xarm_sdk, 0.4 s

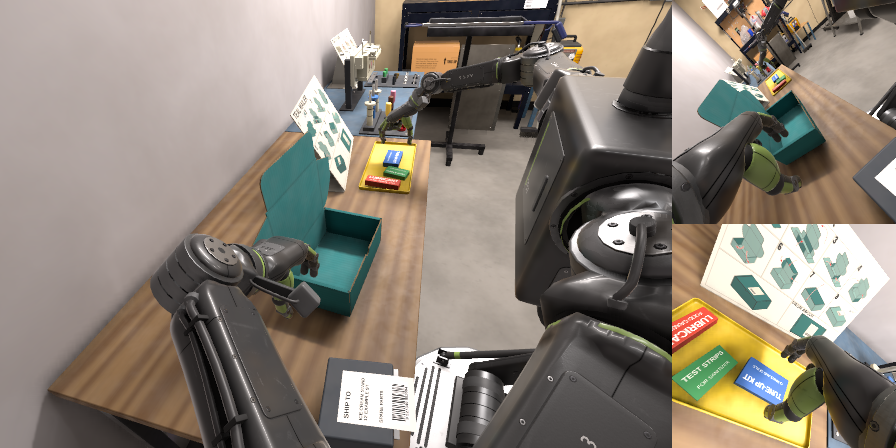R 456 -577 89, -1 -1 -100, 100 10 -2, 78, tips 15 0 124, 24 93 125, 6 93 125, -10 40 66, -21 40 60. L 408 223 191, 0 -17 -99, -4 99 -17, 63, tips 14 -8 125, 24 -86 125, 6 -86 126, -10 -40 66, -21 -39 60. Base. Camera 204 490 592, 34 -70 -63, -92 -40 -5
right.set_servo_cartesian([456.3, -577.2, 88.8, -179.1, 0.3, 95.6])
right.set_gripper_position(688)
right.move_thumb(14.7, 0.3, 124.1)
right.move_index(23.9, 93.0, 125.4)
right.move_middle(6.1, 92.9, 125.0)
right.move_ring(-9.8, 39.8, 66.2)
right.move_little(-21.2, 39.6, 59.6)
left.set_servo_cartesian([407.9, 223.4, 191.1, -170.3, -0.2, -178.0])
left.set_gripper_position(559)
left.move_thumb(14.4, -7.6, 124.8)
left.move_index(24.1, -85.6, 125.3)
left.move_middle(6.1, -85.7, 125.6)
left.move_ring(-9.9, -40.3, 66.3)
left.move_little(-20.9, -39.5, 59.8)
base.move(0.0, 0.0, 0.0)

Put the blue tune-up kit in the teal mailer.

right.set_servo_cartesian([462.4, -571.6, 36.5, -179.0, 0.2, 95.3])
right.set_gripper_position(684)
right.move_thumb(14.7, 1.2, 124.1)
right.move_index(23.8, 92.6, 125.2)
right.move_middle(6.0, 93.0, 125.0)
right.move_ring(-9.7, 39.9, 66.1)
right.move_little(-21.0, 39.6, 59.6)
left.set_servo_cartesian([408.2, 223.5, 190.9, -170.3, -0.2, -177.9])
left.set_gripper_position(560)
left.move_thumb(14.5, -7.6, 124.8)
left.move_index(24.1, -85.5, 125.3)
left.move_middle(6.1, -85.8, 125.5)
left.move_ring(-9.9, -40.3, 66.2)
left.move_little(-20.7, -39.5, 60.0)
base.move(0.0, -0.1, 0.0)
